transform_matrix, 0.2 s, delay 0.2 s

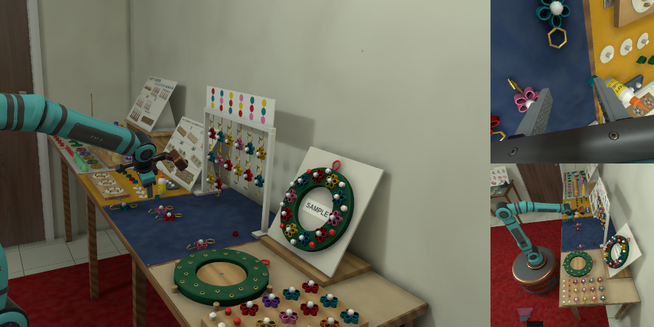R 592 265 79, 25 44 -86, -2 89 45, 56. Base. Camera 91 -1139 601, 54 80 -26, 84 -54 6
matrix: -0.968 -0.020 0.251 0.592 0.095 0.893 0.440 0.265 -0.233 0.450 -0.862 0.079; gripper: 0.056
base: 0.000 0.000 0.000

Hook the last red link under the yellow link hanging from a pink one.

matrix: -0.996 0.079 -0.037 0.542 0.063 0.946 0.319 0.285 0.060 0.315 -0.947 0.079
